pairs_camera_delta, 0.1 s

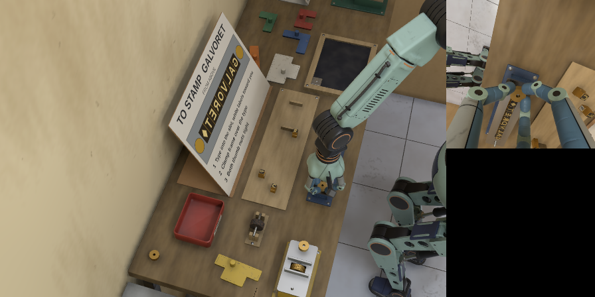R 260 101 1606, 3 58 82, -89 -36 28, 16, tips 0 -18 146, 11 4 144, -10 15 145. Base. Camera 1422, -2 -58 -81

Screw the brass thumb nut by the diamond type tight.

position x=+1 y=-1 z=+0 rotation rx=+0.0 ry=-0.2 rz=-0.4 grip=-15 thumb thumb_x=+1 thumb_y=+22 thumb_z=-12 index index_x=-25 index_y=+2 index_z=-13 middle middle_x=+16 middle_y=-35 middle_z=-21
